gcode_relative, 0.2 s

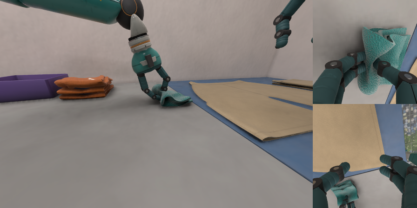R 446 -275 181, 0 1 -100, -100 -4 0, 53, tips 0 -36 145, 12 34 147, -12 34 146. L 535 17 27, 13 -30 -94, 38 -86 33, 5, tips 0 20 146, 12 -3 146, -12 -2 147. Base. Head 3 23. Camera 187 5 140, 92 5 -39, 5 -100 0

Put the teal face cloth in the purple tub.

T1 G91 G1 X0.0 Y0.0 Z0.0 A0.0 B0.0 C0.0 S53.2
T2 G91 G1 X1.7 Y-1.2 Z15.2 A0.0 B0.0 C0.0 S0.2
